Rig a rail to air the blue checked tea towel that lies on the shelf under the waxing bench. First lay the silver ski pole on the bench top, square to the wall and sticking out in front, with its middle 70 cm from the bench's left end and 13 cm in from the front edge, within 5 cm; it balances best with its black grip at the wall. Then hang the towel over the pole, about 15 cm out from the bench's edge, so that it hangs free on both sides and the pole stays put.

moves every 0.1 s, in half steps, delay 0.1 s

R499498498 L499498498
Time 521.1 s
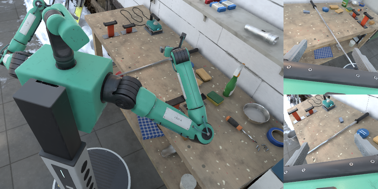C547 R551673501497544590600506501110e579709387 L406672559590543490491496401110e313706506

R500512504499496494500 L512500497496498505500
R502534520495490484500 L535506493487492513500
R509560532492484479500 L556512493479488519500
R518580538490480476500 L567518495475488521500
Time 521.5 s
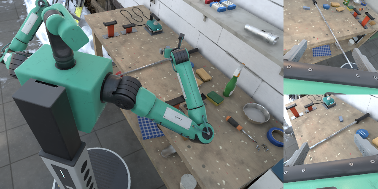C547 R552680505495547588600496507110e579709386 L412673559586549490496486401110e316703510

R525592527491478473500 L572522497476488523496
R534594503491478473500 L574526496476488523500
R540584470492480475500 L578528494479486524495
R541562436491480477500 L584530493479486524500
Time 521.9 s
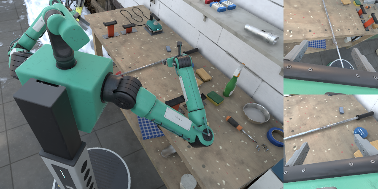C547 R559700507491554583595478524110e576710378 L429679558577562488509470405101e327700519

R536540412493482481500 L589532490482488525495
R531520398494484482500 L592538490484488524500
R524504391495486484500 L593540492487488521495e586500533
R516490389496486489500 L592542490491488519500
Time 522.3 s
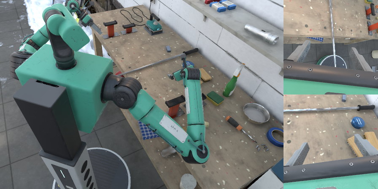C547 R567706486489559580587468536110e566715359 L449688557567573485524461411091e344698528

R510482390497488490500 L592542490494490517495
R505476390498490492500 L592542490499490514500
R501472391500490496500 L592544490503490512495
R495468392499492498500 L590546491505492509500
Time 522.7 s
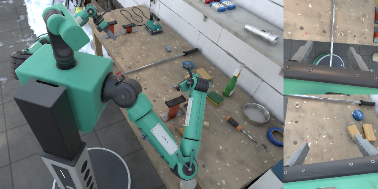C547 R569701462486561578582463544110e552721347 L469698555558581488535463414081e361697532

R490464392501494502500 L590546491509492507495
R487460394502494503500 L588548492512492505500
R483458396505496504500 L589548494515494503495
R478454399507498508500 L589550497521494500500
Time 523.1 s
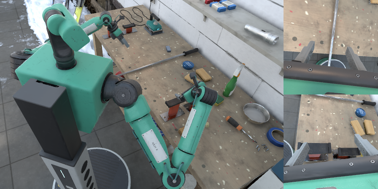C547 R567693440482559579581463546110e539725341 L489708554555584498541471413071e377698532

R474452400506500510500e455508475 L590552498523494496494
R470450402507500512500e458504476 L588552499525494492500
R465450405509502516500e457506479 L586552500529494490500
R460448408511502519500e445492462 L584554504532494488500
